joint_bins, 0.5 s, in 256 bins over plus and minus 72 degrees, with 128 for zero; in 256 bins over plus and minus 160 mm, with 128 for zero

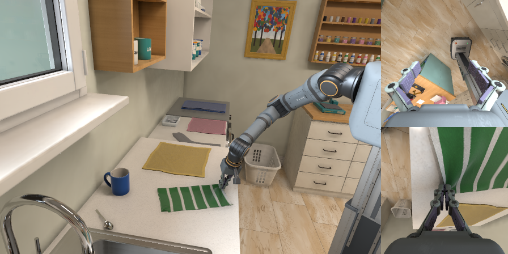R joints -28 53 106 31 -78 -44, 310 -471 35, -1 -29 -96, 88 -45 13, 1. L joints 4 146 110 145 -77 11, 402 337 512, 0 0 -100, 0 -100 0, 106. Torso joints 929. Camera 1002 174 690, -56 -74 -38, -81 59 6

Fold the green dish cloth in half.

126 128 126 128 131 128 1 128 128 128 128 128 128 255 128
